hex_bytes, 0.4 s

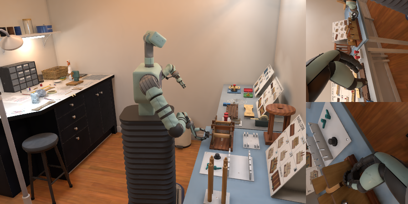R 310 751 1451, 93 0 -36, -16 90 -41, 17, tips 13 23 104, 20 52 105, 5 54 105. L 238 596 2096, 52 84 12, -26 3 96, 23, tips 13 -22 105, 20 -57 106, 6 -57 105. Base. Camera 818, -2 33 94, 100 6 0

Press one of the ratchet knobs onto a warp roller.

7F67FB8A28067F3800FA7800800800800800800800800800800800800800800800B76800800800800800800800800800800800800
